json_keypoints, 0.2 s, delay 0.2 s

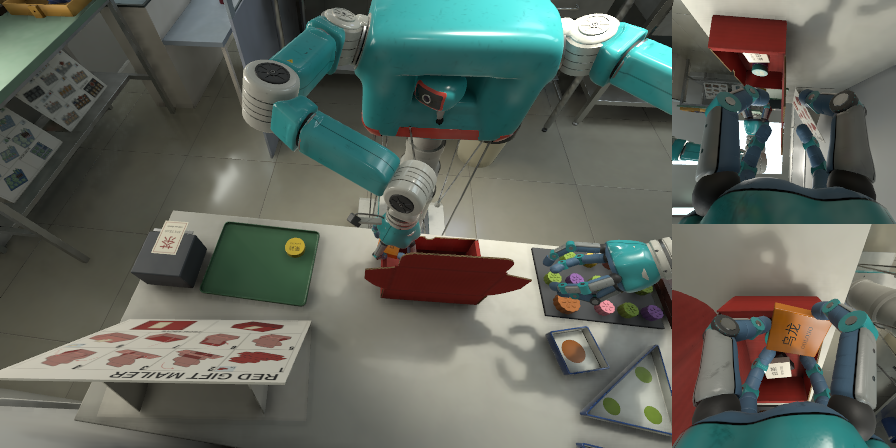R 483 -116 104, -1 -2 -100, -73 69 0, 48, tips 0 -26 121, 44 0 123, 0 36 123, -23 0 122. L 558 165 187, 1 -75 -67, 65 51 -56, 46, tips 0 29 123, 29 0 123, 0 -30 123, -29 0 123. Base. Camera 815 -180 732, -52 -9 -85, -11 99 -4
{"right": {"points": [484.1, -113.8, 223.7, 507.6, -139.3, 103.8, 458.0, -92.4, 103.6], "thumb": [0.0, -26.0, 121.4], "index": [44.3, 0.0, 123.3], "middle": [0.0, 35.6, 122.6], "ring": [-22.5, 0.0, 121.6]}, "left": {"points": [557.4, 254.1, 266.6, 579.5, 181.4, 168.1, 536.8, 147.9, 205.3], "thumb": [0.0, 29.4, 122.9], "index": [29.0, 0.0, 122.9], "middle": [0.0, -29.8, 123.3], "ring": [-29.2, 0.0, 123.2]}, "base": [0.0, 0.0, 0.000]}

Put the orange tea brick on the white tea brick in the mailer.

{"right": {"points": [493.9, -3.8, 211.3, 512.5, -23.8, 91.5, 473.5, 13.0, 91.2], "thumb": [0.0, -24.7, 121.1], "index": [29.4, 0.0, 121.3], "middle": [2.0, 26.7, 120.6], "ring": [-16.7, 0.0, 119.6]}, "left": {"points": [557.2, 254.3, 266.4, 579.2, 181.4, 168.0, 536.6, 148.0, 205.1], "thumb": [0.0, 29.3, 122.8], "index": [29.2, 0.0, 122.9], "middle": [0.0, -29.7, 123.4], "ring": [-29.6, 0.0, 123.2]}}
